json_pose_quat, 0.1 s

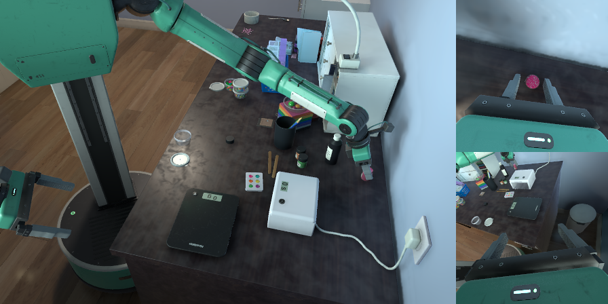R 570 -58 255, 6 80 -60, 98 -16 -11, 110. L 568 816 38, 25 36 -90, 83 -56 0, 50. Camera 1143 90 857, -68 28 -68, 38 93 0
{"right": {"position": [0.570, -0.058, 0.255], "rotation": [0.324, -0.697, -0.562, -0.306], "gripper": 0.110}, "left": {"position": [0.568, 0.816, 0.038], "rotation": [0.106, -0.860, -0.457, -0.200], "gripper": 0.050}}

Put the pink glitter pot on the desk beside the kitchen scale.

{"right": {"rotation": [0.324, -0.697, -0.562, -0.307]}, "left": {"position": [0.569, 0.817, 0.024], "rotation": [0.106, -0.860, -0.457, -0.201]}}
